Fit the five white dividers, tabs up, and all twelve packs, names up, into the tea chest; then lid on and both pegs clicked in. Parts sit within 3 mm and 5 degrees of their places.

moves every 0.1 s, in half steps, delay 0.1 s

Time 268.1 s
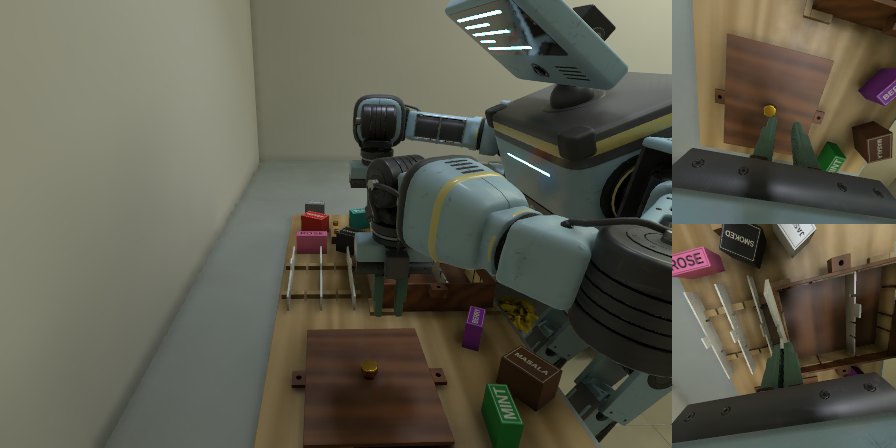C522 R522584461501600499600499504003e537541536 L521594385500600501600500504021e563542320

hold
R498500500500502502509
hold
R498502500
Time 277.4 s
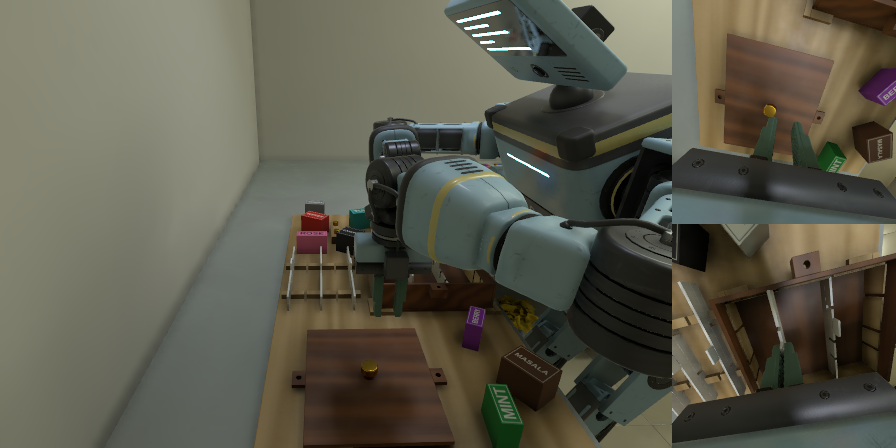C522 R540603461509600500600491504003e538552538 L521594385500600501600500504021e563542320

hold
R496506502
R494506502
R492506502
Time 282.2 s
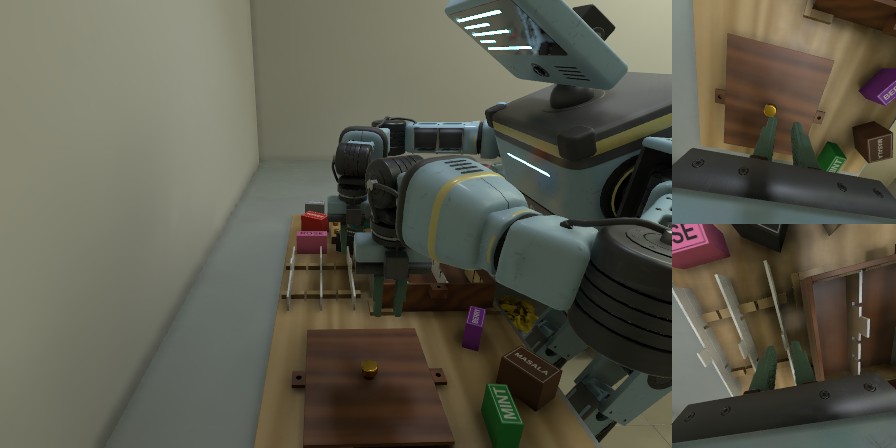C522 R510605461500600499600500503021e537551534 L521594385500600501600500504021e563542320

R502522500
R500526500498500500500
R500528500
R500526500
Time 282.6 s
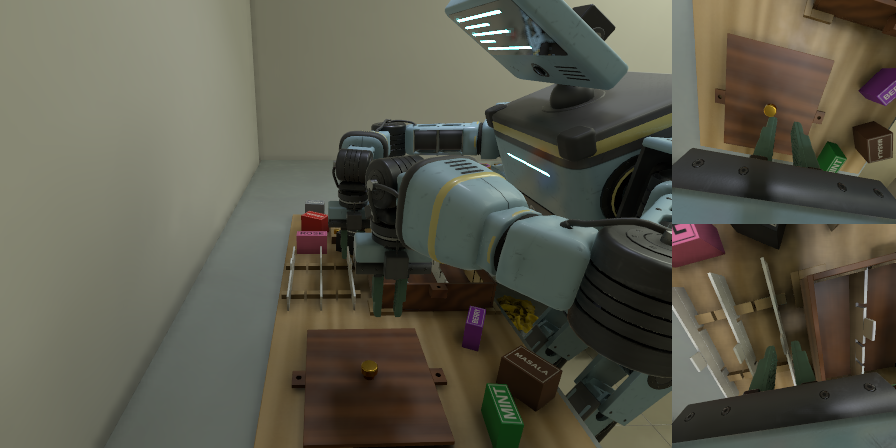C522 R510608460500600498600500503021e537553534 L521594385500600501600500504021e563542320

R500522500
R500516500
R500510500
hold
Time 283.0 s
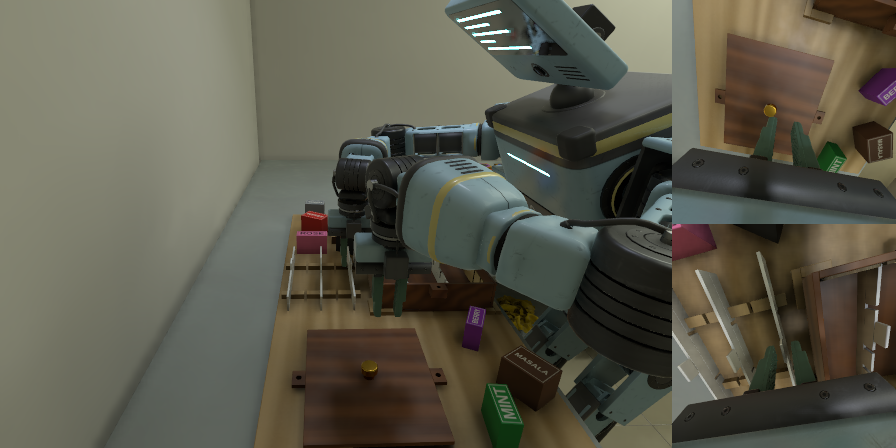C522 R510613460500600498600500503021e537556534 L521594385500600501600500504021e563542320

hold
R500500500500500500479
hold
hold
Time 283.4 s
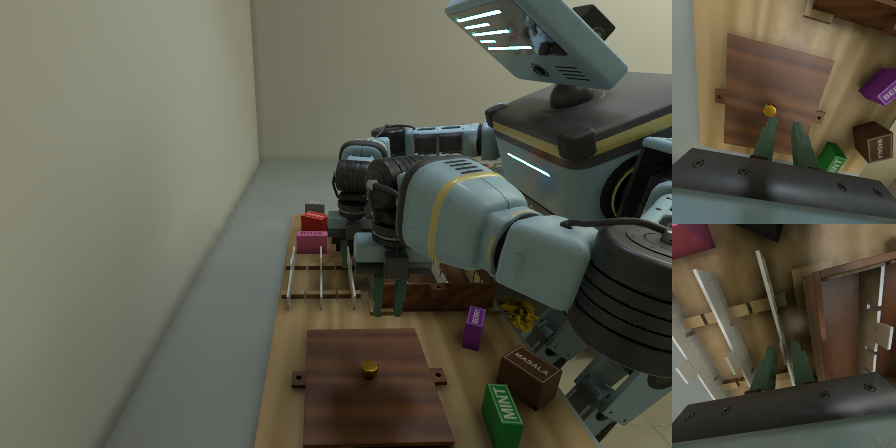C522 R510614460500600498600500503013e537556534 L521594385500600501600500504021e563542320

hold
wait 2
R500488500
R500472500
R500448500500498500500
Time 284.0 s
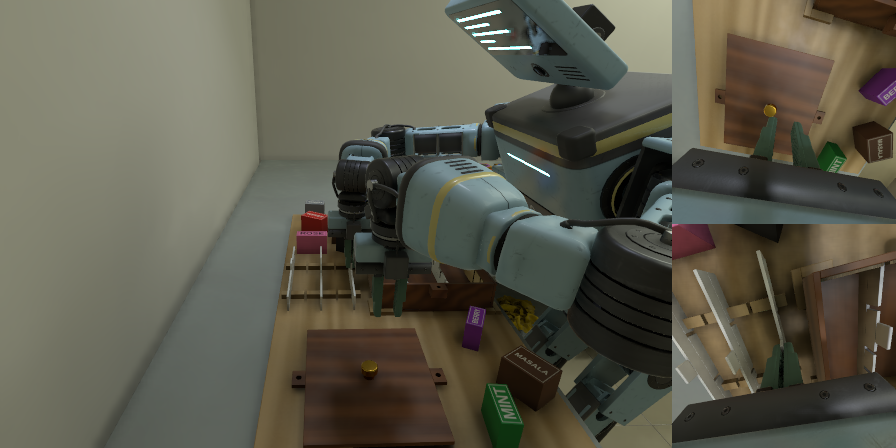C522 R510613460501600498600500503003e537556534 L521594385500600501600500504021e563542320

R504432498500494500500
R516422497500482500500e498456502
R530426495502470500500
R544444494502454502500
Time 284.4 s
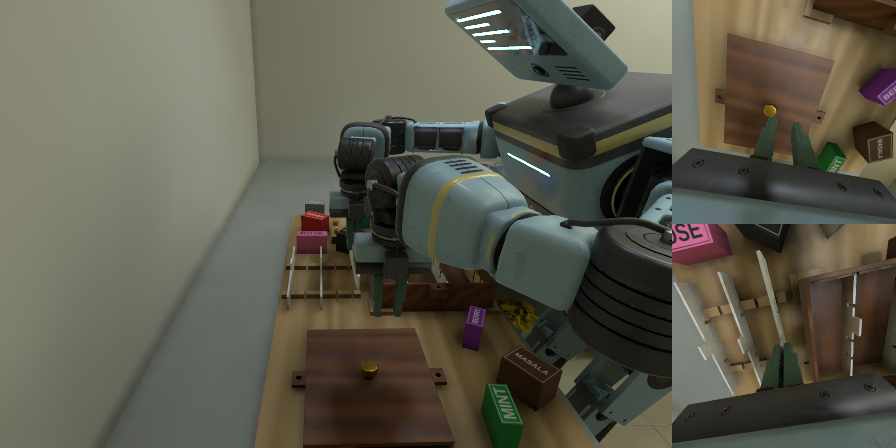C522 R512600460500600498600500510003e537549534 L521594385500600501600500504021e563542320

R554470490500442500500
R558488490500436500500
R560498490502434500500
R560504490502432500500e500498500
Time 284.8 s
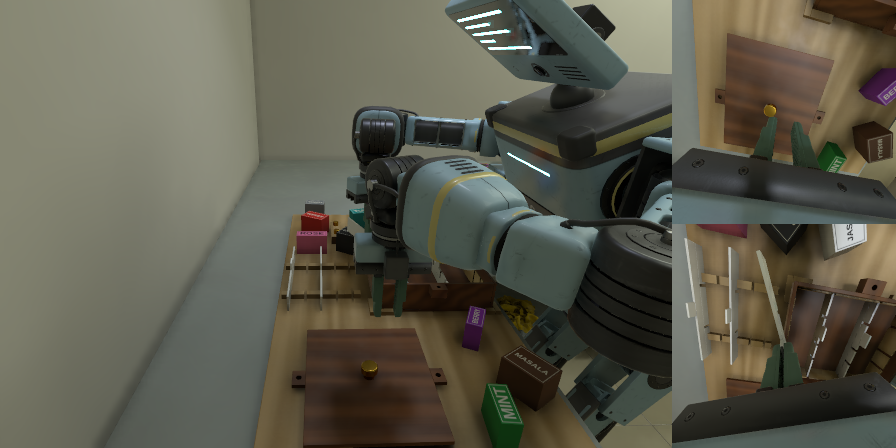C522 R522591458500600498588501547003e537545535 L521594385500600501600500504021e563542320

R560502490500432500500
R560502490500434502500
R562504490502434502500
R560502490502434500500
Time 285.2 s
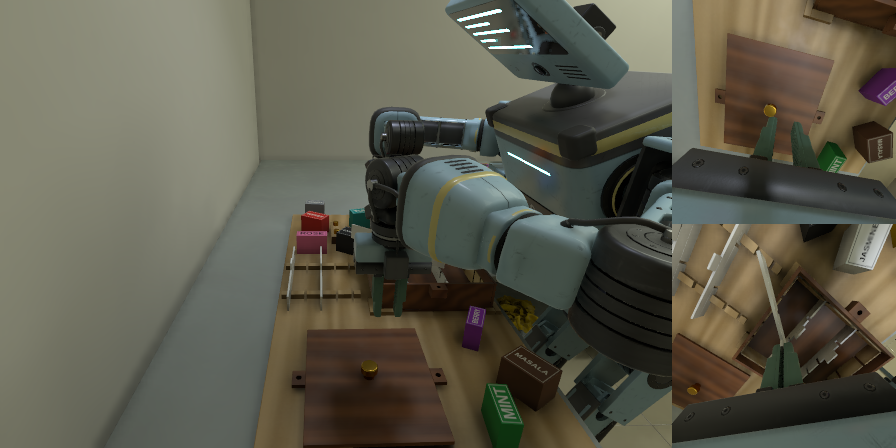C522 R536592456499600498554502584003e537545534 L521594385500600501600500504021e563542320

R558502490502436500500
R552502492502444500500
R542502494502456500500
R526502497500472500500
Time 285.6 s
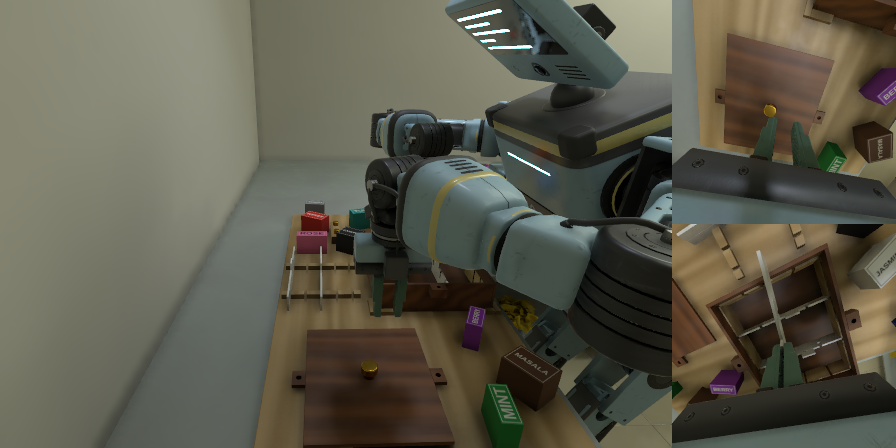C522 R548592455498600499510501599003e536546531 L521594385500600501600500504021e563542320

R512502498500486500500
hold
hold
hold
